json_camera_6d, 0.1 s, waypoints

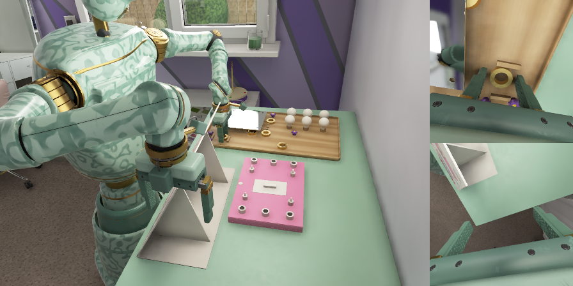R -68 122 594, 7 84 54, 93 14 -34, 110. L 35 -30 1305, 7 84 53, -32 53 -79, 52. Base. Camera 700, -7 -84 -54
{"right": {"position": [-0.068, 0.122, 0.594], "rotation": [0.360, -0.529, 0.768, 0.930, 0.140, -0.339], "gripper": 0.110}, "left": {"position": [0.035, -0.030, 1.305], "rotation": [0.944, 0.116, -0.308, -0.322, 0.525, -0.788], "gripper": 0.052}, "base": [0.000, 0.000, 0.000]}

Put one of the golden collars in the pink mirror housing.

{"right": {"position": [-0.068, 0.122, 0.593], "rotation": [0.356, -0.532, 0.768, 0.931, 0.136, -0.338], "gripper": 0.110}, "left": {"position": [0.036, -0.030, 1.305], "rotation": [0.944, 0.115, -0.309, -0.322, 0.525, -0.788], "gripper": 0.052}, "base": [0.000, 0.000, 0.001]}
